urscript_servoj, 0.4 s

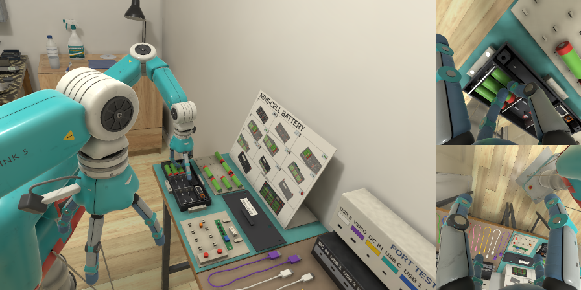R joints 151 75 -105 106 138 -99 -33, 344 -238 329, 0 0 -100, 0 100 0, 126, tips 0 -73 123, 72 0 123, 0 72 123, -72 0 123. L joints 108 92 -107 129 -80 71 80, 363 348 39, 0 0 -100, 89 45 0, 2, tips 0 7 123, 96 0 109, 0 -9 124, -96 0 109. Torso joints 306. Base. Camera 484 -544 699, 1 85 -53, 99 6 11
servoj([2.6339, 1.3098, -1.8249, 1.8428, 2.4155, -1.7346, -0.5837]) # right
rq_move(0) # right
set_thumb([0.000, -0.073, 0.123]) # right
set_index([0.072, 0.000, 0.123]) # right
set_middle([0.000, 0.072, 0.123]) # right
set_ring([-0.072, 0.000, 0.123]) # right
servoj([1.8858, 1.6059, -1.8724, 2.2547, -1.4014, 1.2306, 1.3990]) # left
rq_move(250) # left
set_thumb([0.000, 0.007, 0.123]) # left
set_index([0.096, 0.000, 0.109]) # left
set_middle([0.000, -0.009, 0.124]) # left
set_ring([-0.096, 0.000, 0.109]) # left
set_torso([0.306])
set_base([0.000, 0.000, 0.0000])

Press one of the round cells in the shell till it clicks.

servoj([2.6333, 1.3044, -1.8245, 1.8343, 2.4162, -1.7376, -0.5861]) # right
servoj([1.8894, 1.5846, -1.9351, 2.2535, -1.4363, 1.1771, 1.4100]) # left
rq_move(255) # left
set_thumb([0.000, -0.002, 0.119]) # left
set_index([0.095, 0.000, 0.110]) # left
set_middle([0.000, 0.004, 0.118]) # left
set_ring([-0.093, 0.000, 0.112]) # left
set_torso([0.304])
set_base([0.000, 0.000, 0.0003])
